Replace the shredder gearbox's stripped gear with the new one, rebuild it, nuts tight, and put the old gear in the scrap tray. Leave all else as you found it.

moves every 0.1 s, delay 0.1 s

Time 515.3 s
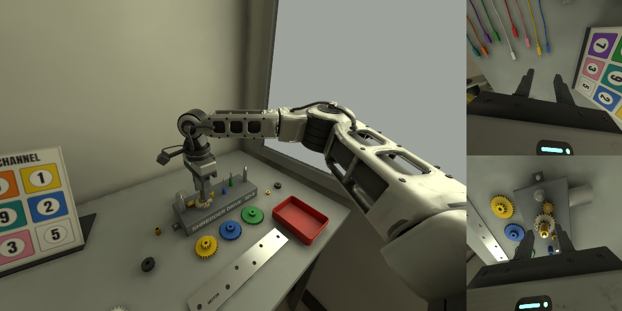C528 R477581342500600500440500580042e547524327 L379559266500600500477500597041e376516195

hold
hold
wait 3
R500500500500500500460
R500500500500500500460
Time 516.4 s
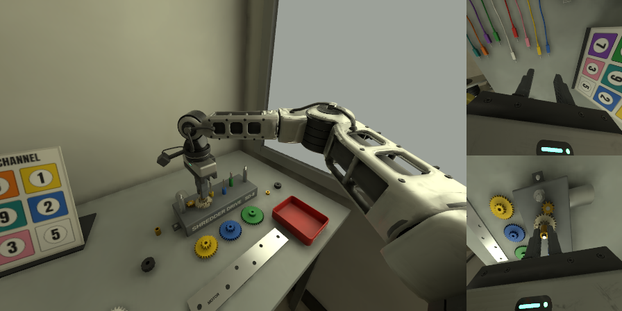C528 R477581342500600500440500580014e547524327 L379559266500600500477500597041e376516195

R500476500
R500466499
R499471492
R497488480
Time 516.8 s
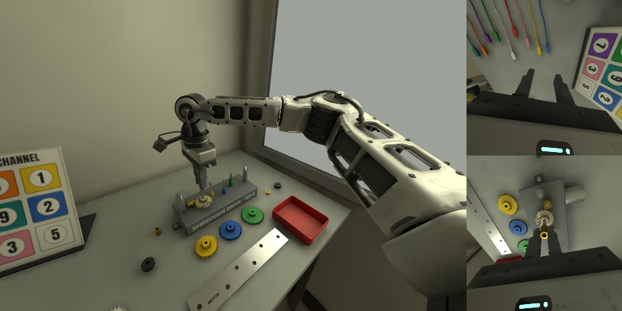C528 R477568341500600500440500580014e547517326 L379559266500600500477500597041e376516195

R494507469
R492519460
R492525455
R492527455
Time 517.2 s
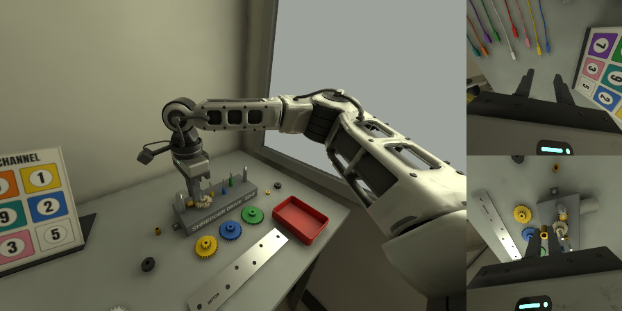C528 R473575325500600501440500580014e545519326 L379559266500600500477500597041e376516195

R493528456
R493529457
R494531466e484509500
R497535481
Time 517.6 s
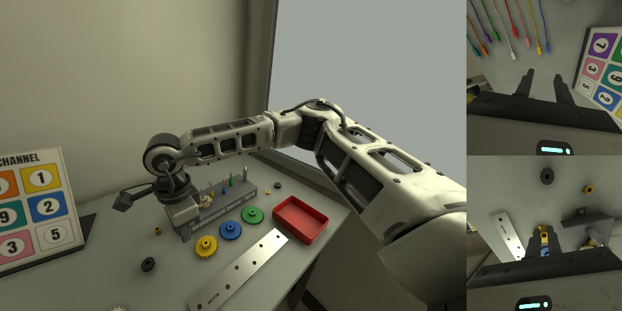C528 R470586308500600500440500580014e540522326 L379559266500600500477500597041e376516195

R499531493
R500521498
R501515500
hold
